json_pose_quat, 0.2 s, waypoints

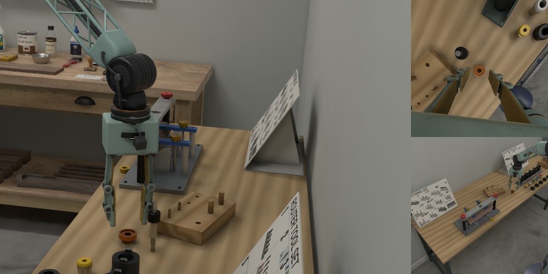R 614 -571 924, 0 0 -100, -100 0 0, 62. Camera 386 -1909 1558, 28 91 -30, 96 -27 6
{"arm": {"position": [0.614, -0.571, 0.924], "rotation": [0.001, 0.706, -0.708, 0.001], "gripper": 0.062}}

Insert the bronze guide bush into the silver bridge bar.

{"arm": {"position": [0.614, -0.571, 0.921], "rotation": [0.001, 0.706, -0.708, 0.002]}}
